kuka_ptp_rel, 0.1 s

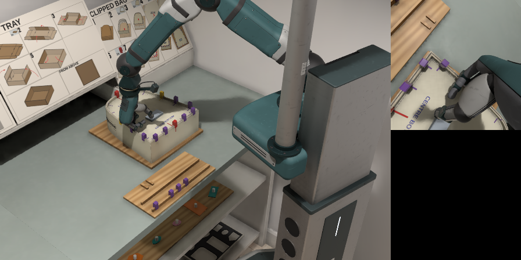R joints -41 47 95 36 -57, 448 312 912, 11 -58 -81, -10 80 -59, 15, tips 21 8 124, 20 38 112, 6 38 61. Torso joints 718. Base. Camera -830 993 1979, 65 -46 -60, -57 -82 1

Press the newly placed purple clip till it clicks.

PTP_REL {A1 0.00, A2 -0.30, A3 0.22, A4 0.04, A5 0.00}
GRIP(15.4)
SET_middle({middle_x -0.5, middle_y -1.3, middle_z -2.5})
